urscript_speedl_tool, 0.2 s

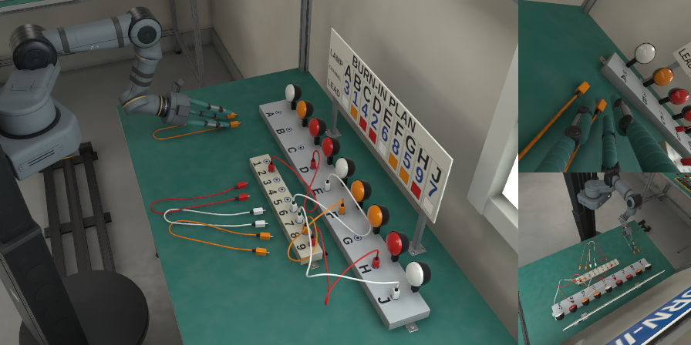R -128 1108 1451, 87 42 25, 40 -91 12, 30. Base. Camera 1945, -1 68 73, 100 2 0

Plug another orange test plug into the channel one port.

speedl(in_tool([-0.007, -0.003, 0.042, 0.00, -0.02, 0.01]), a=5)
rq_move(195)
set_base([0.000, 0.000, 0.00])
